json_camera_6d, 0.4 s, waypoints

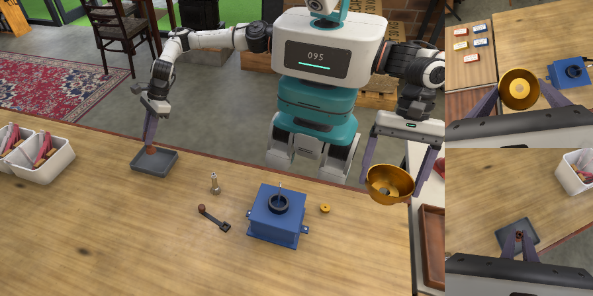R -267 -30 1061, -30 84 45, -57 -54 62, 16. L 392 86 705, -10 93 35, -92 -23 33, 102. Base. Camera 1695, -7 -72 -69
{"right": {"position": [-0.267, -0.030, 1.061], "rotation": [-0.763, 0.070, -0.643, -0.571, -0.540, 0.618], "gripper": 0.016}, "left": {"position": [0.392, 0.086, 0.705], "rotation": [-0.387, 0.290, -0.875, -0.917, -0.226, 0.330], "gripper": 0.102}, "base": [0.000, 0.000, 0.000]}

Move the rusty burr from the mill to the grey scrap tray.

{"right": {"position": [-0.264, -0.005, 1.085], "rotation": [-0.767, 0.066, -0.638, -0.563, -0.544, 0.622], "gripper": 0.000}, "left": {"position": [0.392, 0.085, 0.705], "rotation": [-0.387, 0.290, -0.875, -0.917, -0.226, 0.330], "gripper": 0.092}, "base": [0.000, 0.000, 0.000]}
